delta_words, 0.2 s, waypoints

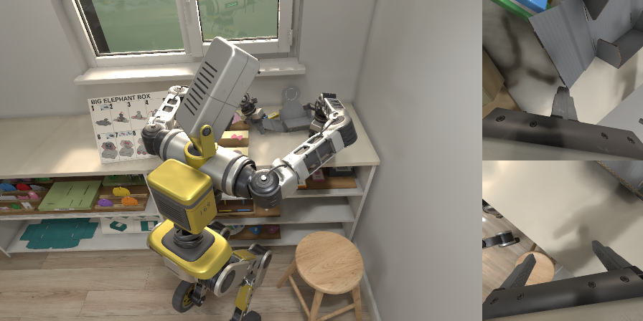R 280 835 1038, -11 99 8, 57 0 82, 109. L 57 892 1194, 45 89 -10, 74 -44 -51, 0. Base. Camera 923, -4 67 74, 100 5 0

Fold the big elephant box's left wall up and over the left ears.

R away 1 L right 4 up 45 away 2 tipaway 9 cw 14 tipleft 3 open 6 B500500501
